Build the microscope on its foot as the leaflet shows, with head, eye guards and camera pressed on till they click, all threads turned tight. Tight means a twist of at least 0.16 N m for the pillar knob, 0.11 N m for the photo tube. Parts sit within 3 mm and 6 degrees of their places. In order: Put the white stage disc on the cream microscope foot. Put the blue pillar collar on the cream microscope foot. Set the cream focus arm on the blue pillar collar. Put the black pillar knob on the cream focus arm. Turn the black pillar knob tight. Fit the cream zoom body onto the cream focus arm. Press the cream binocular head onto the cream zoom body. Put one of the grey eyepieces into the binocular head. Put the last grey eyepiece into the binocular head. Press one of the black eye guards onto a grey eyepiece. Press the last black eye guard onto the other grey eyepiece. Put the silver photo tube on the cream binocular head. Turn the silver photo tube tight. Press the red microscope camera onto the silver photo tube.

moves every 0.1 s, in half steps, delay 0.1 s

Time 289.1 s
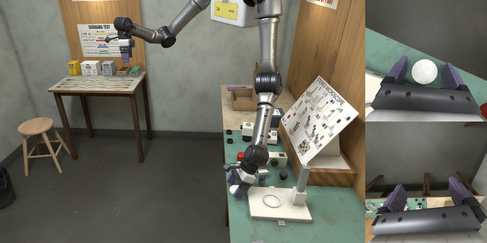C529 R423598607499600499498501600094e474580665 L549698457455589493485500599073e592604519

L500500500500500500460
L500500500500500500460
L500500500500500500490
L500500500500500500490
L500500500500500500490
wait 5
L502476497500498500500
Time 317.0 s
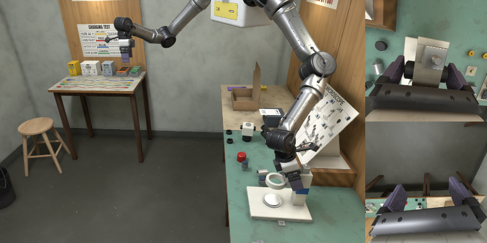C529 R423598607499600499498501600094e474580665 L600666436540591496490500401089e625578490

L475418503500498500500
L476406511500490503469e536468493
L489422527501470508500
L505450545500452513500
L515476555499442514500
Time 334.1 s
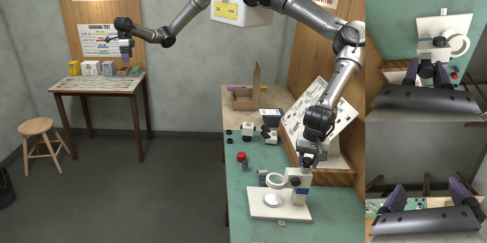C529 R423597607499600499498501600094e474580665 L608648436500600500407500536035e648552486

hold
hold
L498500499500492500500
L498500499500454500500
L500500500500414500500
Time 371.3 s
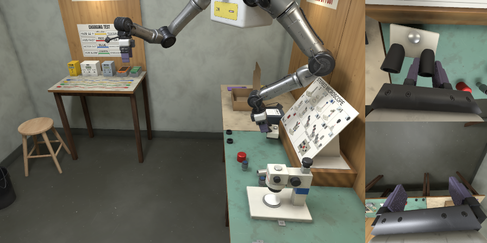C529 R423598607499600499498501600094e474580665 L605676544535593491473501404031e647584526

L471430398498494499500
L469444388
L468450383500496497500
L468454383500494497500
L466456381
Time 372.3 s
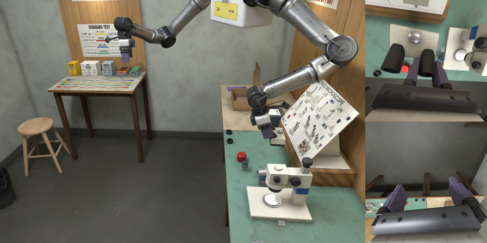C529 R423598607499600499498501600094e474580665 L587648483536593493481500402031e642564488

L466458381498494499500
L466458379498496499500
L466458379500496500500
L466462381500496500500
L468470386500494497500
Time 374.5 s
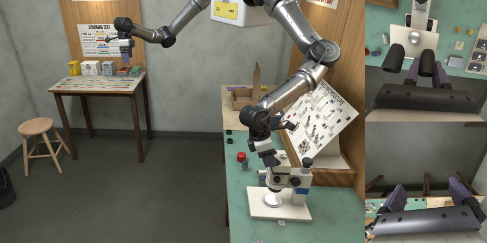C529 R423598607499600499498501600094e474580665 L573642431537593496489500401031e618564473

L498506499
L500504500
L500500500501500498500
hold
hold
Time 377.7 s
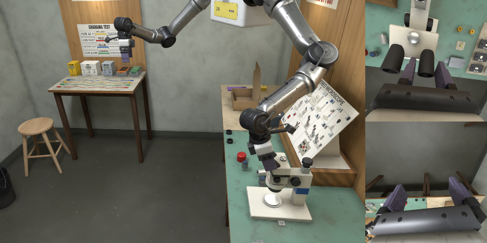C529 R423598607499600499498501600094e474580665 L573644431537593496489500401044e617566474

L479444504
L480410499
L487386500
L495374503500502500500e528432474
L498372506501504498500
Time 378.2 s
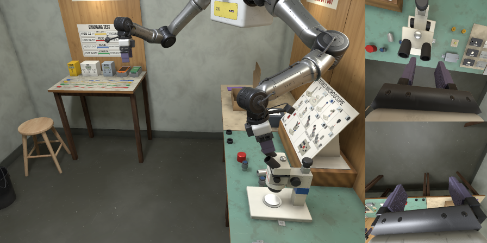C529 R423598607499600499498501600094e474580665 L569622432537593496489500401044e620556469

L501372511501506498500
L502372517501512498504e527426485
L507382533500524497500e535462505
L516404551500536497500e545480518
L525466568499548494500e550496527
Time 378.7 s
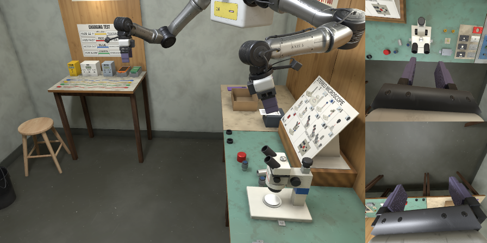C529 R423598607499600499498501600094e474580665 L570589438537592490474499403044e629539466

L529530576499556494500e550512534
L527580575499554494500e547518534
L526604564498546496500e532522530
L520614549498536499500e518524522
L515620540500530500500e501524511
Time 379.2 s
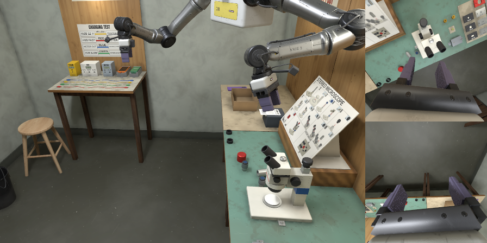C529 R423597607499600499498501600094e474580665 L577604456532590472434500425048e640541474

L512622530498524499500e491536508
L510624526498518499500e489558520
L508626522500514500500e491576534
L506628518500512500500
L506628512500510500500
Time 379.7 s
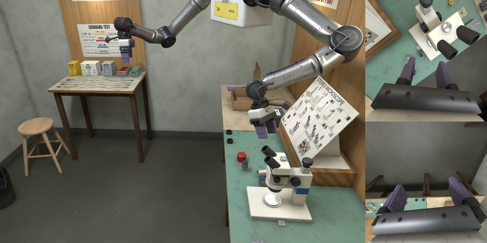C529 R423598607499600499498501600094e474580665 L580638463527590465421500439048e639555479

L504626508500508500500
L503626505
L503622502502502501500
L502602501
L503576500499502502500
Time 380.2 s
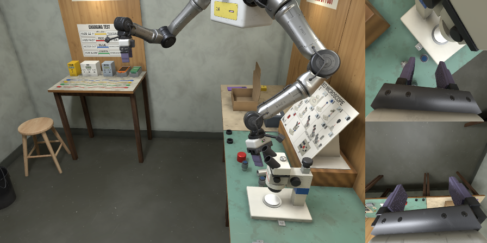C529 R423598607499600499498501600094e474580665 L580672464525590464418501443048e631576491

L502552497
L504532495
L502514497
hold
hold
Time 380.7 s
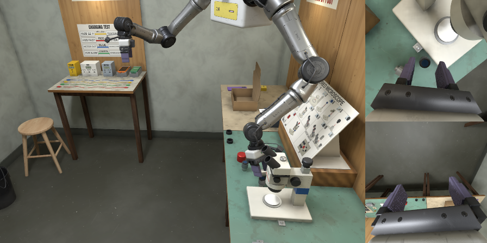C529 R423598607499600499498501600094e474580665 L581683464525590464417500444048e626584496

L500500500
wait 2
L502516497500498500500
L503532492
L503538492
L503534492
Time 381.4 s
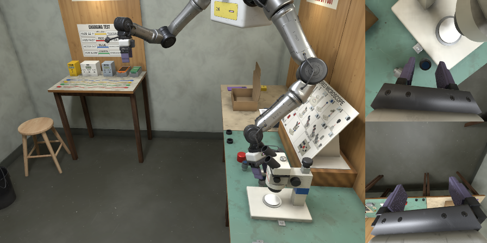C529 R423598607499600499498501600094e474580665 L582687463525590464418500443048e622586498

L507528495501500498500
L504520495
L501512498
hold
hold
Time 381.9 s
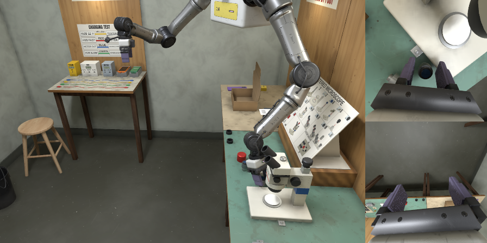C529 R423598607499600499498501600094e474580665 L582693462525590464418501443048e619589499

L501498498500500500460
L501498498500500500460
L500500500500500500460
L500500500500500500460
hold
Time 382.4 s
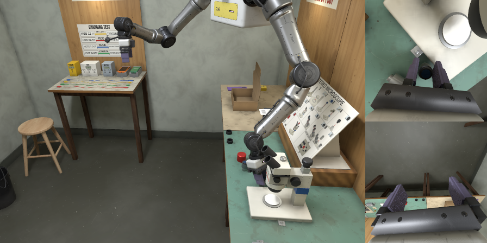C529 R423598607499600499498501600094e474580665 L583693462525590464418501443030e619589499

L500500500
hold
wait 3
L499474502
L499446504500504497500
L501416508500516490500e547456473
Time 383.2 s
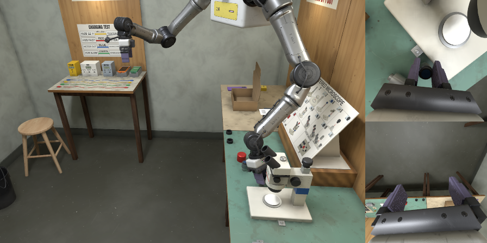C529 R423597607499600499498501600094e474580665 L582691462525590464418501443028e621588498

L501398518502526481500
L500386526501534476500
L499384527498538473500
L499382530497540472500
L496382530494542472500
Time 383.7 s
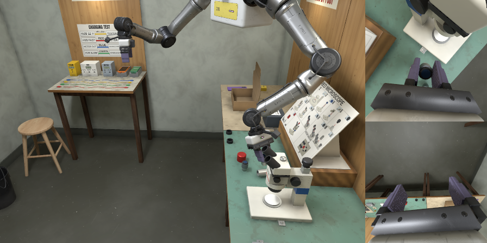C529 R423598607499600499498501600094e474580665 L582663467530585457408515465028e632572487

L493382522492544471500
L486384512492546471500
L472390488498548470500
L460404461508548468500
L448434431516542467500
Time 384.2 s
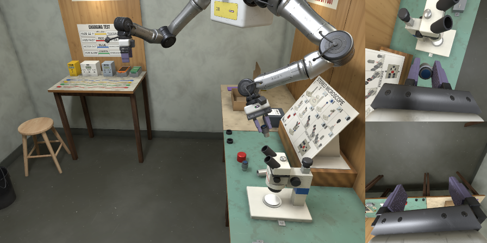C529 R423598607499600499498501600094e474580665 L579632471529575440408539504028e630555474

L443466411523534467500
L443492401528524468500
L445504398529520470500e459524493
L448514398528518471500
L457520402525518471500
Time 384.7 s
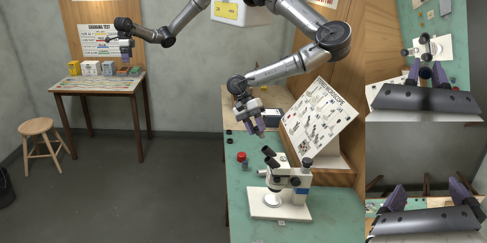C529 R423598607499600499498501600094e474580665 L564623448536578448429559540028e620550466

L478524424519514476500
L498526450512510484500
L513526474
L515522491
L511512499
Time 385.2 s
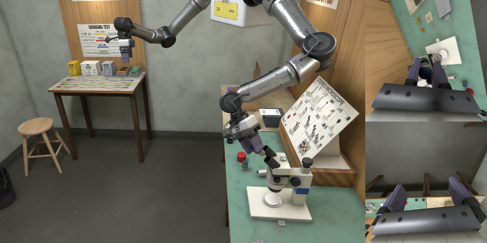C529 R423598607499600499498501600094e474580665 L560630430545578457445562556028e610557466

hold
hold
hold
hold
L510508500501500498500
L516516500502498497500
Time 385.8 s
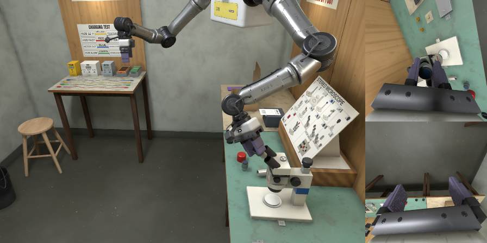C529 R423598607499600499498501600094e474580665 L561631430544578456445562556028e611557466

L516516500
L511512499
L514510498
L516514500
L516516500
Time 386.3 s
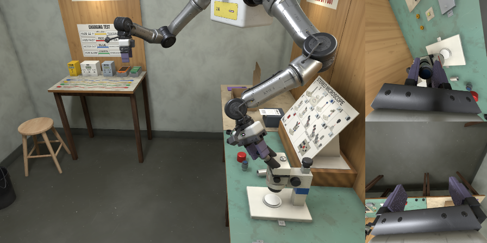C529 R423598607499600499498501600094e474580665 L565635430546578457446562556028e612557467

L516514500
L510508500
hold
hold
L503504500500500500515
hold
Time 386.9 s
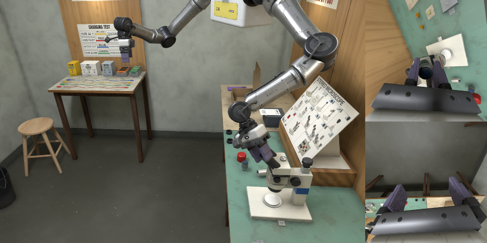C529 R423597607499600499498501600094e474580665 L567637429546578457445562556028e613557467

hold
hold
hold
hold
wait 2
L487478513
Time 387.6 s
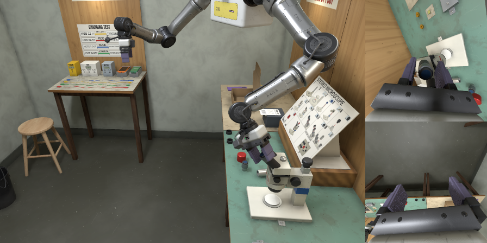C529 R423598607499600499498501600094e474580665 L568638429546578457445562556043e613558467

L477460533500500503505
L478466567502496517500
L491486602506492531500
L503506622509490540500e550470504
L509522624507490546500
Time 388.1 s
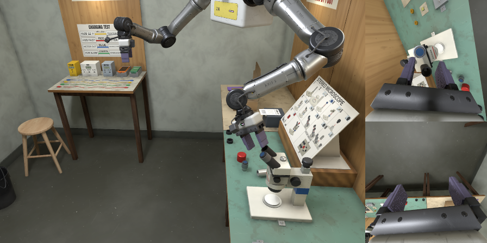C529 R423598607499600499498501600094e474580665 L564632443537584460437554555048e618552466

L514534624506490548500
L516542622506492548500
L515556614505496545500
L512572601503498541500e550556560
L508592583501500534500
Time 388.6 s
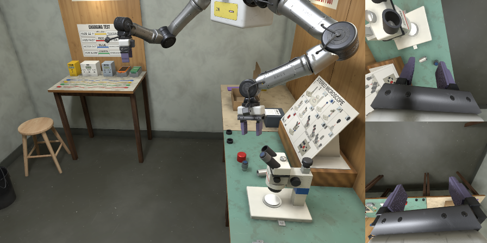C529 R423598607499600499498501600094e474580665 L567641476501594466417520552048e630551471

L508606565500500526500
L504614544499500517500
L502614527498500512500
L500598513
L499574504500500503500
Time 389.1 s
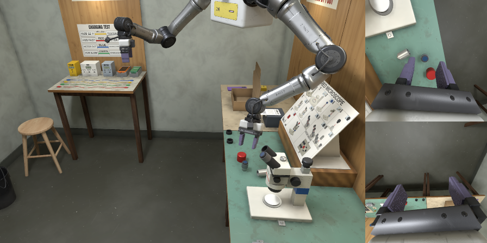C529 R423598607499600499498501600094e474580665 L569670491480592465414501552048e637573492

L500550497
L498532496
L500516497
L498504499
hold
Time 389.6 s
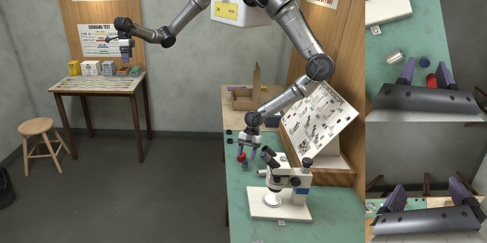C529 R423598607499600499498501600094e474580665 L568683491479591466414500552048e633581498

hold
L498516496
L496532492
L496536492
L498532493498500499500
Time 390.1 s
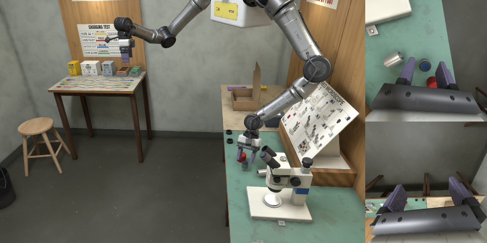C529 R423598607499600499498501600094e474580665 L568687490479591466414500552048e631583499

L499528494
L498522496
hold
L500502500
L500500500
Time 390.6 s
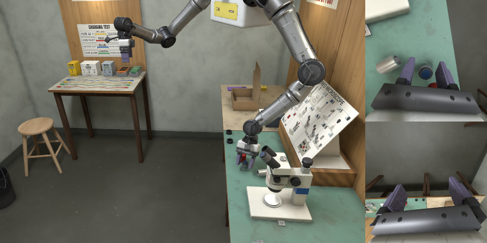C529 R423598607499600499498501600094e474580665 L567693489480591465414501552048e627587502

L500500500500500500460
L500500500500500500460
L500500500500500500460
hold
L500500500500500500461
hold
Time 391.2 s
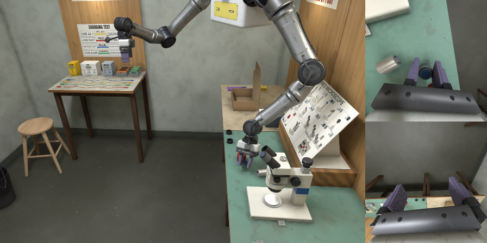C529 R423598607499600499498501600094e474580665 L567693489480591465414501552029e627587502

hold
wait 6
L500474497
L497446490501502496500
L494420469504504485500e508446435
L484404452509506476500e493434415
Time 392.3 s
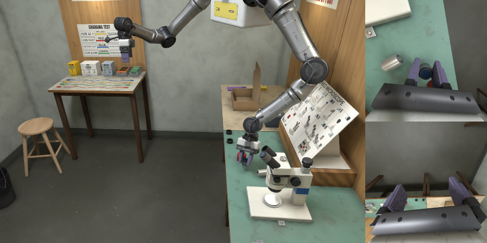C529 R423598607499600499498501600094e474580665 L567687489481592465415502552028e629583498

L482398439509510469500
L482400435507512465500
L481402431507514462500
L480402428505514461500
L483402425504516460500
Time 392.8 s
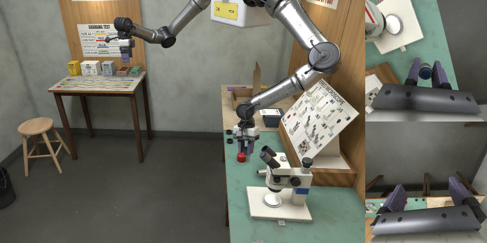C529 R423598607499600499498501600094e474580665 L563661473504596472423521560028e623565476

L484402424504518460500
L482404422501520460500
L488410424498520460500
L500434436497518465500
L513464452497514475500
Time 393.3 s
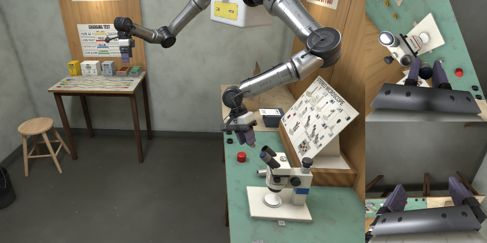C529 R423598607499600499498501600094e474580665 L559635453534589470447544572028e613553465

L518492474498508486500
L519510489
hold
L503504500
L500500500
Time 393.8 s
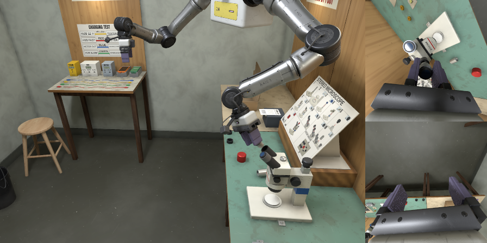C529 R423598607499600499498501600094e474580665 L562632446543584467458551575028e612551464

hold
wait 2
L508508499
L517514498499502502500
L518514499
L513512500
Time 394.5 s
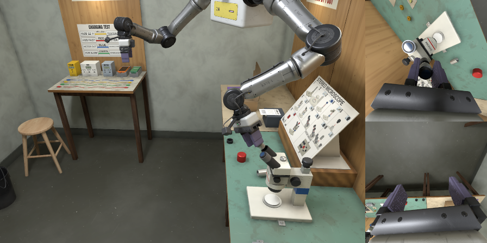C529 R423598607499600499498501600094e474580665 L564633446543584466458551575028e613550464

L511512499
L513514500
L516516500
L514516498
L510508497
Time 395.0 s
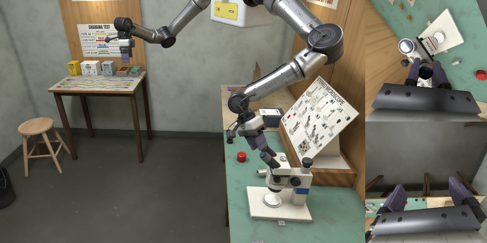C529 R423598607499600499498501600094e474580665 L568637445542584466458551575028e615550464

hold
hold
hold
L503504500500500500515
hold
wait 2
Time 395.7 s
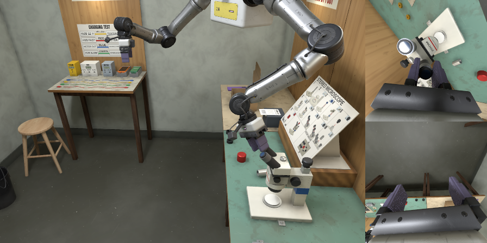C529 R423598607499600499498501600094e474580665 L569638445542584466458551575029e615550464

hold
L500498500
hold
hold
hold
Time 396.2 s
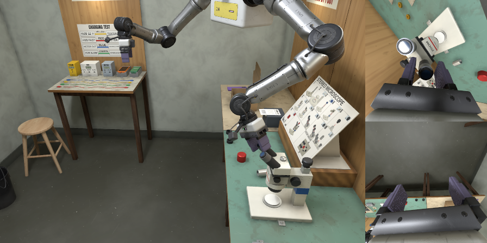C529 R423598607499600499498501600094e474580665 L569638445542584466458551575043e615550464

L492484507
L485468516500500500510
L478460531
L480462548
L485478567
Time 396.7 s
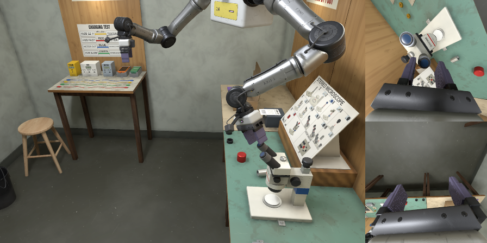C529 R423598607499600499498501600094e474580665 L566631450542584466458551575049e615548463

L492492575e501524511
L498500564
L499502543
L499500520
L499500507
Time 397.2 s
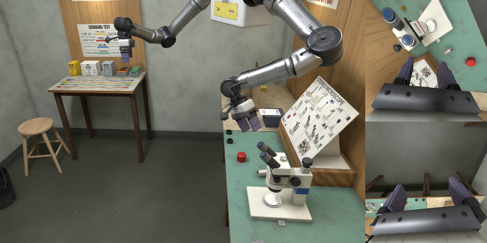C529 R423598607499600499498501600094e474580665 L564630466542584466458551575053e615552465

hold
hold
hold
L498510503502502501500
L496530512501504506500
L492560527500508513500
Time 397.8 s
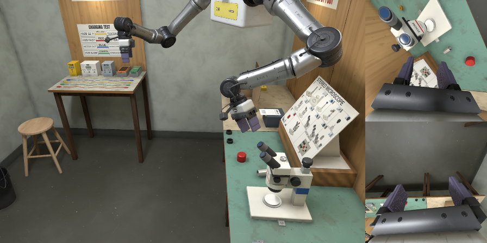C529 R423598607499600499498501600094e474580665 L564631466541585466459550576053e615553466

L488588544502512520500
L485608564506518525500
L483622586506524531500e511576554
L483628612510528533500e517582569
L488624638514532537500e519580579
